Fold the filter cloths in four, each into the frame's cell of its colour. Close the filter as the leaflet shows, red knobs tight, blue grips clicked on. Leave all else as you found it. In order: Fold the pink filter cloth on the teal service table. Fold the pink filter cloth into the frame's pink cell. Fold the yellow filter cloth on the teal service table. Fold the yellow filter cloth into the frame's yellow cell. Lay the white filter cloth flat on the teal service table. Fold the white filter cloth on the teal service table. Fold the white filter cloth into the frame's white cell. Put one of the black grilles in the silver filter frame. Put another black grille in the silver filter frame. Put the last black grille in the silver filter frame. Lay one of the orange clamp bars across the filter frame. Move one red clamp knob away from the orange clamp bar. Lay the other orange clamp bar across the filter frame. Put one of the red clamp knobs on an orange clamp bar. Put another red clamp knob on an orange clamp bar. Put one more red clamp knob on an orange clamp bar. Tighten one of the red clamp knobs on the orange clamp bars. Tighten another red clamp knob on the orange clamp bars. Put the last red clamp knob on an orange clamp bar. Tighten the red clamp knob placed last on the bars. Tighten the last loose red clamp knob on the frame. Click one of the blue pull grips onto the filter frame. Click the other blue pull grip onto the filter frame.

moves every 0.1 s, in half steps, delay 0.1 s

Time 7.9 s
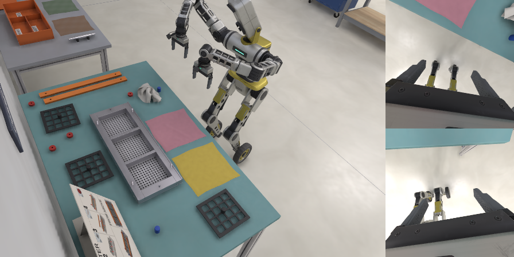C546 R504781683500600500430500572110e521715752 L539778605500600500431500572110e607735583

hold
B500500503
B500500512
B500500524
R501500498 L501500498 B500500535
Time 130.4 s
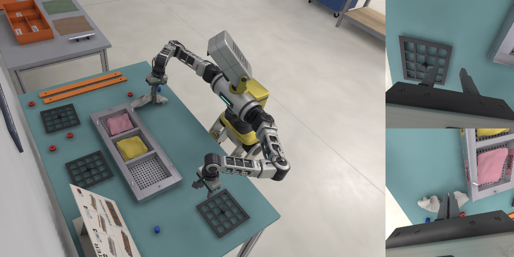C546 R472781575480597487419476447002e495751649 L543791428500600500445500584050e614748435

R515456465491500513500
R513454465491500515500
R513456465491500515500
R513456465489500515500
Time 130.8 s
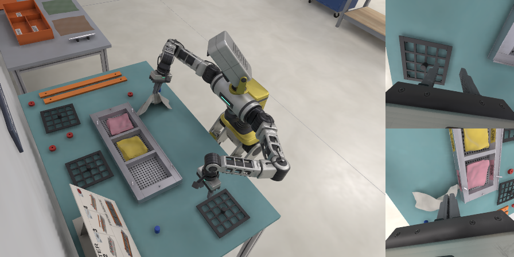C546 R475772567470594481422465449002e492746645 L543791428500600500445500583050e614749435

R513456465489500515500
R513456463489500515500
R511456463489500515500
R511454465489500515500
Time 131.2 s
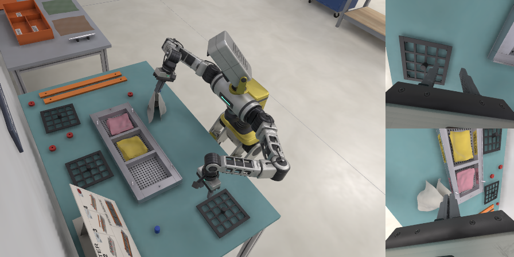C546 R477762559460588474426452452002e490742639 L543791428500600500445500584050e614749435

R511454465489498515500
R511454465489498515500
R511452467491500515500
R511452469491500515500
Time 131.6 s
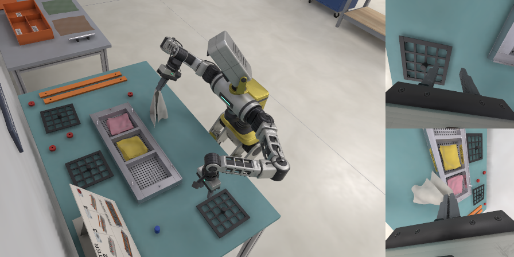C546 R480752552451581468432441456002e488736633 L543791428500600500445500584050e614749435

R509450471489500515500e502468478
R510450473490500517500
R510448473490500517500
R510448473490500517500
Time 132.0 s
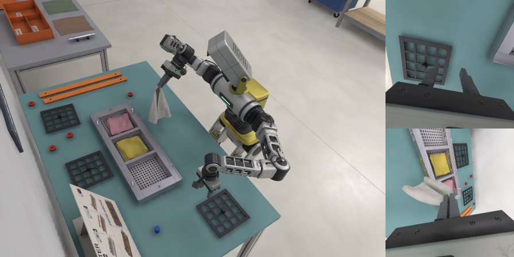C546 R482741546442572462440430461002e488730628 L543791428500600500445500584050e614749435

R508446475490500517500
R508446475487500515500
R508446477489500515500
R507458483493500513500
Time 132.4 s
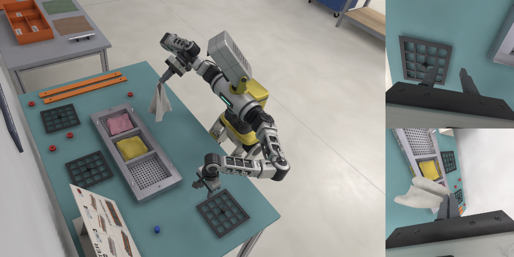C546 R484729541434561457449421467002e489724623 L543791428500600500445500584050e614749435

R503472490495500509500
R501488494496500504500
R500496498
hold
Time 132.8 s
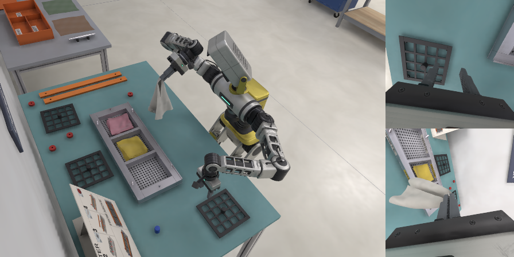C546 R484725539431557455452418469002e490722621 L543791428500600500445500584050e614749435

hold
hold
E503499
E519492
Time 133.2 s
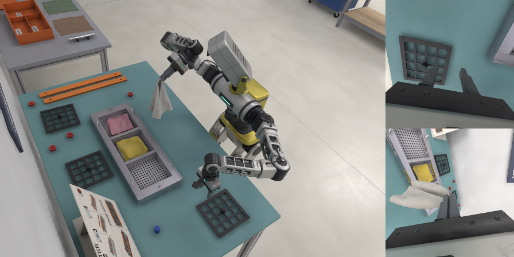C546 R484725539431557455452418469002e490722621 L543791428500600500445500584050e614749435

E548481
E577470
E591465
E582469
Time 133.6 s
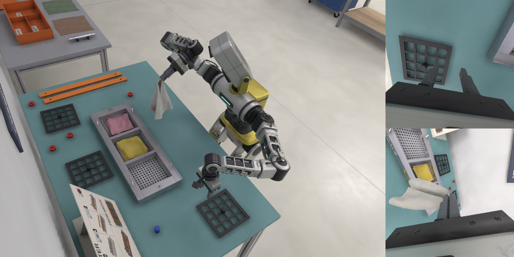C546 R484725539431557455452418469002e490722621 L543791428500600500445500584050e614749435

E554479
hold
hold
hold
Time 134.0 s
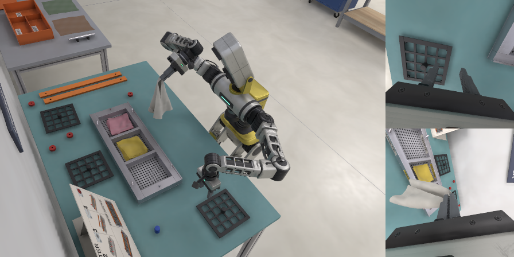C546 R484725539431557455452418469002e490722621 L543791428500600500445500584050e614749435

hold
hold
hold
hold
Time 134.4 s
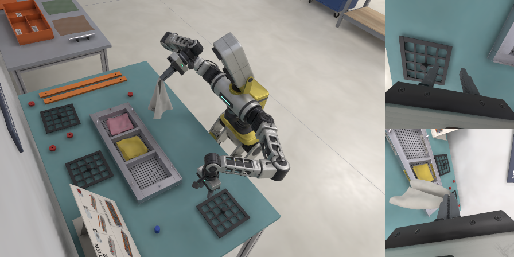C546 R484725539431557455452418469002e490722621 L543791428500600500445500584050e614749435

hold
hold
hold
hold
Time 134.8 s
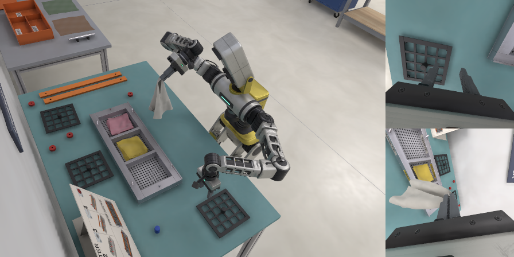C546 R484725539431557455452418469002e490722621 L543791428500600500445500584050e614749435

hold
hold
hold
hold
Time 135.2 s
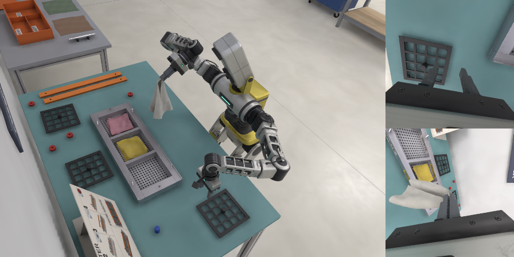C546 R484725539431557455452418469002e490722621 L543791428500600500445500584050e614749435

hold
hold
hold
hold
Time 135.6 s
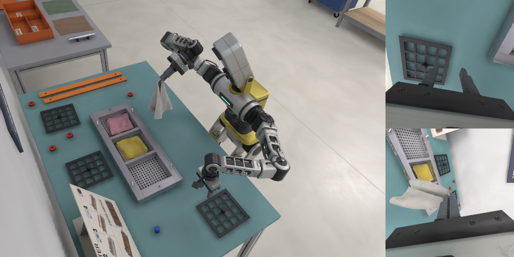C546 R484725539431557455452418469002e490722621 L543791428500600500445500584050e614749435

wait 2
B494500500
B480500500
B464500500
B454500500
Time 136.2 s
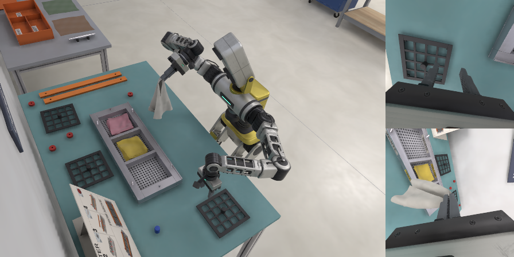C546 R488726542432558455452418468002e496723625 L547792431500600500445500583050e621749440

B452500500
B460500500
B474500499
hold
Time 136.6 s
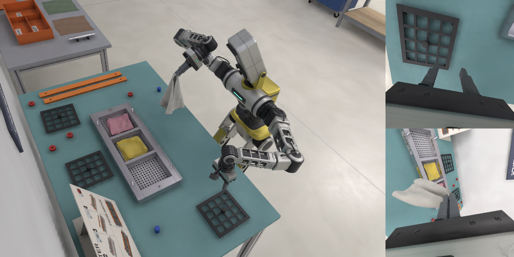C546 R505725553431557455452418469002e511722635 L564791442499600500445500584050e635749449

hold
hold
hold
hold
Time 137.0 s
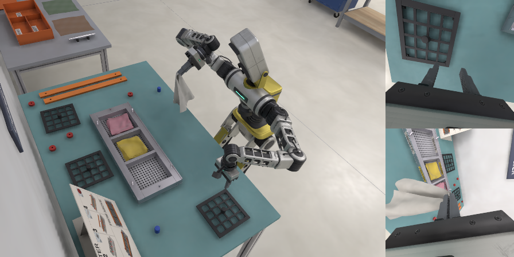C546 R505725553431558455452418469002e511722635 L564791442500600500445500584050e635749449

hold
hold
hold
hold
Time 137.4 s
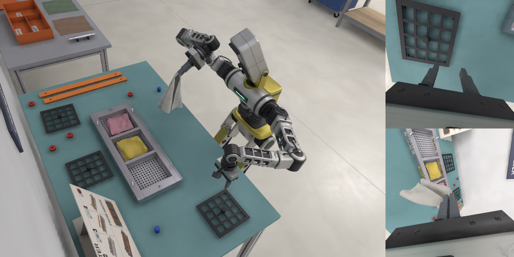C546 R505725553431557455452418469002e511722635 L564791442500600500445500584050e635749449

L496498511507494498500
L491496524514488497500
L485496535518482496500
L484494541523478496500
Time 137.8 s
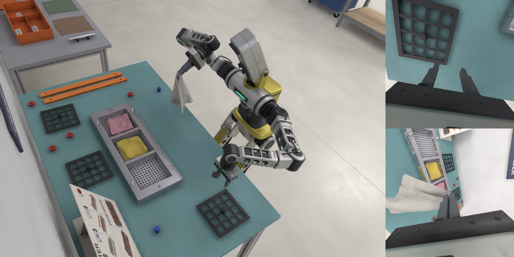C546 R505725553431557455452418469002e511722635 L563791446501600507440495580050e632749449

L483494545526478495500
L480492546526478495497
L480492546526476495500
L481492544526476495500
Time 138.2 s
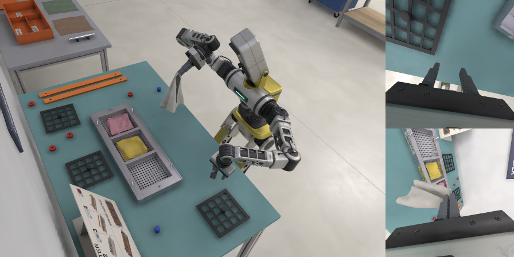C546 R505725553431557455452418469002e511722635 L559789455502597525427484567047e628749449

L481492544526476495500
L480492546526478495500
L480492546526478495500
L479492543526476495500
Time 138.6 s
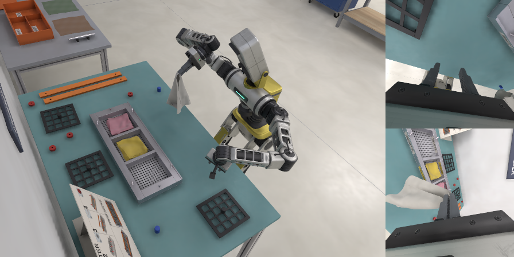C546 R505725553431557455452418469002e511722635 L555787465500590543416477549047e625751449

L479490543525476497500e494500500
L479490543525478497497
L479490543526478495497
L479490543526476495500
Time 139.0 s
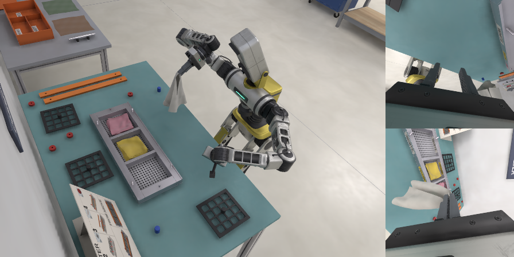C546 R505725553431557455452418469002e511722635 L550785475494581559408473529044e624752449

L479490544526476495500
L477490543526476495500
L477490543526478495500
L478490541525478497500
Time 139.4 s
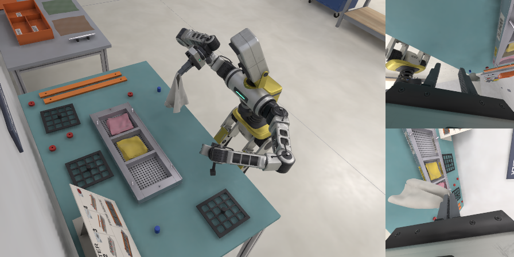C546 R505725553431557455452418469002e511722635 L545783484486569571404473507044e624755449

L478490541525476497500
L478488541526476495500
L478488541526476495500
L476488540526476495497
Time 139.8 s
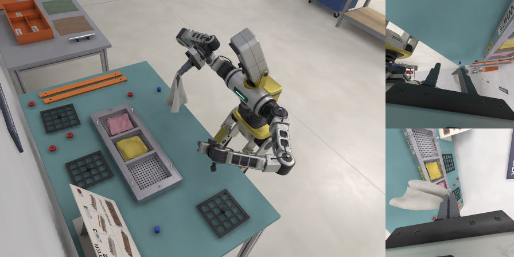C546 R505725553431557455452418469002e511722635 L540781493475555580404478485044e626758449

L477490538525478497500e510506497
L477490538525478497500
L478488541526476495500
L479490539526476495500
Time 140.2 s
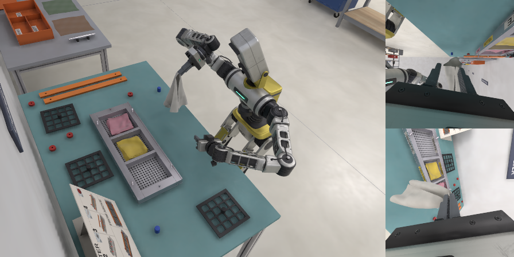C546 R505725553431557455452418469002e511723635 L535778502463541583407486465041e628759449

L478490536526476495500
L478490536525478497500
L483492528518484496500
L489494517511488498500
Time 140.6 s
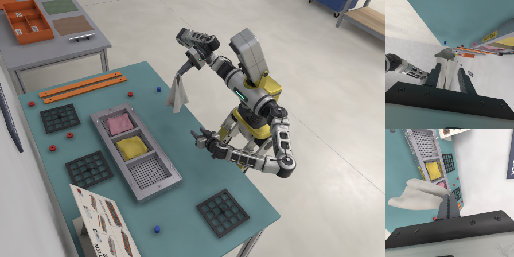C546 R505725553431557455452418469002e511722635 L531776510450527582414497449041e628762449

L495496509506494500500
hold
L500500500500500500500
hold
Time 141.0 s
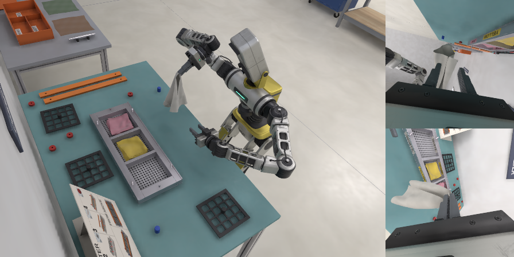C546 R505725553431557455452418469002e511722635 L530776511447524581416500445041e629763449

L500500500
hold
hold
hold
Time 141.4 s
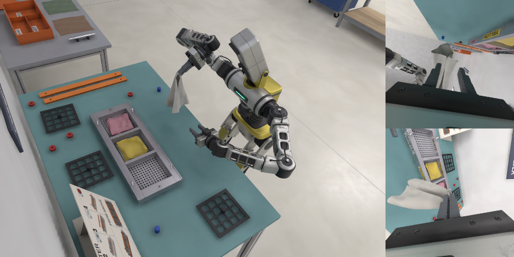C546 R505725553431557455452418469002e511722635 L530776511447524581416500445041e629763449

hold
hold
hold
hold
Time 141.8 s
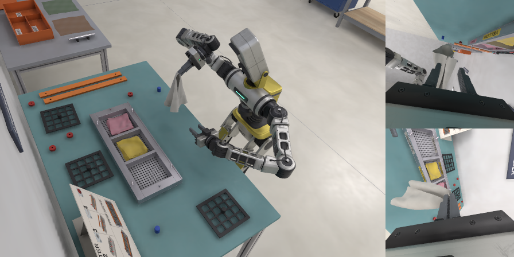C546 R505725553431557455452418469002e511722635 L530776511447524581416500445041e629763449

hold
hold
hold
hold
